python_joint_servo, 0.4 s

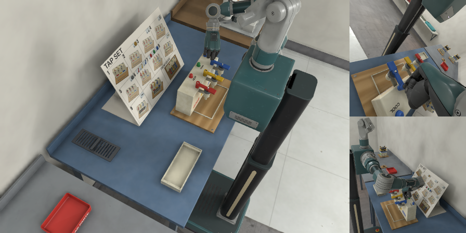R joints 59 92 -77 111 121 -82 -109, 294 -338 1006, 0 0 -100, -50 87 0, 0, tips 21 44 80, 18 44 123, 6 43 75, -10 40 67, -22 39 60. Torso joints 800. Base. Camera 12 794 2042, 22 -56 -80, -89 -45 7
arm.servo_j([1.026, 1.613, -1.351, 1.944, 2.114, -1.423, -1.894])
arm.gripper.move(0.000)
arm.move_thumb(0.021, 0.044, 0.080)
arm.move_index(0.018, 0.044, 0.123)
arm.move_middle(0.006, 0.043, 0.075)
arm.move_ring(-0.010, 0.040, 0.067)
arm.move_little(-0.022, 0.039, 0.060)
torso.move(0.800)
base.move(0.000, 0.000, 0.000)

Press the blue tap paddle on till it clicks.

arm.servo_j([1.002, 1.595, -1.374, 1.904, 2.101, -1.398, -1.933])
arm.move_thumb(0.021, 0.045, 0.080)
arm.move_index(0.017, 0.050, 0.125)
arm.move_ring(-0.010, 0.039, 0.066)
torso.move(0.798)
